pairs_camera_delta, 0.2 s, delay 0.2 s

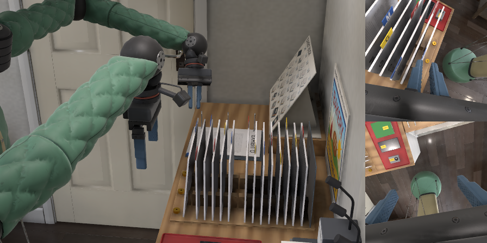R -76 59 1192, 2 89 45, -15 45 -88, 110. L 39 -55 1831, -1 97 -23, -100 -3 -8, 14. Base. Camera 1081, -2 -89 -46

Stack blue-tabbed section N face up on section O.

R: position x=+0 y=+0 z=+0 rotation rx=+0.1 ry=+0.0 rz=+0.0 | L: position x=+8 y=+37 z=-24 rotation rx=+0.4 ry=+9.3 rz=+5.7 | base forward=+0 left=+0 turn_left=+0.0
